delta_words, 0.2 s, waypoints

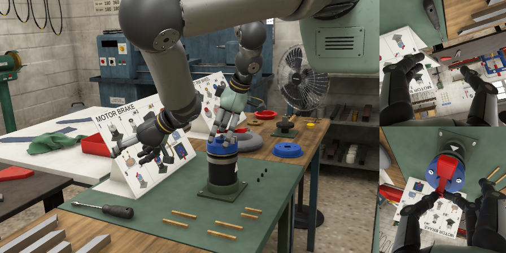R 86 322 1067, -30 89 33, -23 27 -93, 8, tips 0 -17 144, 23 77 145, 0 8 144, -23 78 145. L -184 341 923, -71 62 34, -61 -30 -73, 77, tips 0 46 145, 23 -44 147, 0 -49 147, -23 -78 145. Base. Camera 543, -1 28 96, 100 5 0

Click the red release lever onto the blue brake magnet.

R right 2 down 1 near 2 tipaway 4 ccw 1 tipright 1 close 8t500509497i500500500m500492497r500500500 L right 0 tipaway 0 open 1t500500500i500500500m500500500r500500500 B500500500
